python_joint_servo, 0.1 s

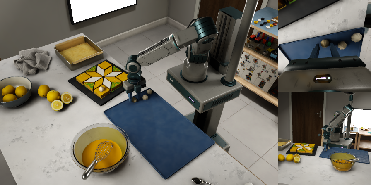R joints -56 40 -66 118 48 54 51, 488 38 29, 0 0 -100, -100 -3 0, 36. Torso joints 509. Base. Camera 975 954 1004, -36 -65 -67, -87 49 1
arm.servo_j([-0.977, 0.706, -1.158, 2.068, 0.830, 0.934, 0.896])
arm.gripper.move(0.036)
torso.move(0.509)
base.move(0.000, 0.000, 0.000)

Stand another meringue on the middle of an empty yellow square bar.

arm.servo_j([-0.978, 0.706, -1.158, 2.067, 0.829, 0.935, 0.897])
arm.gripper.move(0.025)
